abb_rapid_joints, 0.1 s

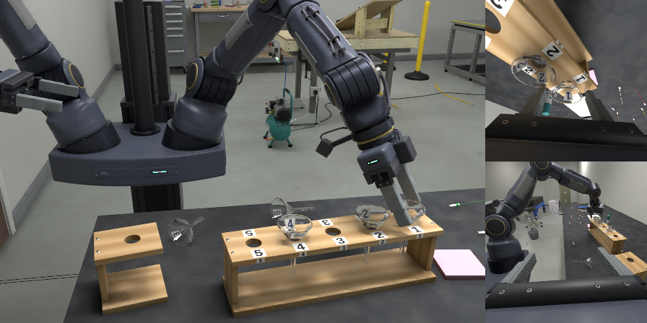R joints -2 16 -13 115 59 80 48, 380 -79 266, -3 97 -23, 100 4 2, 110. L joints 20 39 -1 68 -48 47 58, 603 520 126, 27 42 -87, -84 55 0, 70. Torso joints 519. Camera 1222 210 485, -92 6 -40, 6 100 -1
T_ROB_R: MoveAbsJ [-1.8,15.9,-13.4,114.6,59.3,80.0,47.6], vmax, fine, tool0;
T_ROB_R: g_MoveTo 110.0;
T_ROB_L: MoveAbsJ [19.7,39.0,-0.9,68.0,-47.5,47.5,58.5], vmax, fine, tool0;
T_ROB_L: g_MoveTo 70.2;
Set_torso [519.0];

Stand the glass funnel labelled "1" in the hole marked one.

T_ROB_L: MoveAbsJ [19.7,38.8,-0.8,67.8,-47.3,47.9,58.1], vmax, fine, tool0;
T_ROB_L: g_MoveTo 73.1;
